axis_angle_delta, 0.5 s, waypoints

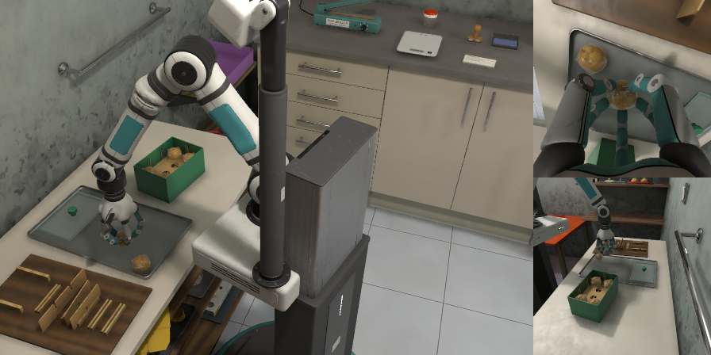R 463 184 84, 0 0 -100, 92 -40 0, 42, tips 0 -28 147, 26 -9 146, 17 23 146, -17 24 146, -28 -9 147. Base. Camera -548 920 1223, 45 -65 -62, -82 -57 0

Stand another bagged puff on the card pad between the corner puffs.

position: 5.2 -14.7 7.5; rotation: 0.04 0.45 0.89 5.7; gripper: 2.7; thumb: 0.0 0.3 -0.1; index: -0.3 0.1 -0.1; middle: -0.3 -0.4 -0.2; ring: 0.2 -0.3 -0.1; little: 0.4 0.1 -0.1
base: 0.0 0.0 0.0
